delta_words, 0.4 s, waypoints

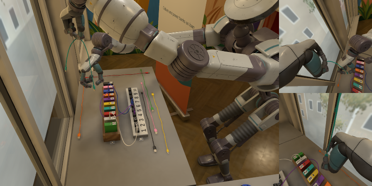R -238 665 909, 21 90 -37, -83 -4 -56, 10, tips 24 36 133, 26 80 135, 9 55 92. L -275 388 883, 0 100 0, 80 0 -59, 0, tips 24 -49 134, 28 -65 136, 9 -56 79. Base. Camera 880, 0 61 79, 100 0 0

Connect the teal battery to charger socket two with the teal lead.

R away 2 close 5t500503500i500495500m500500500 L right 0 tipaway 0t501489494i502510494m500500500 B500500500
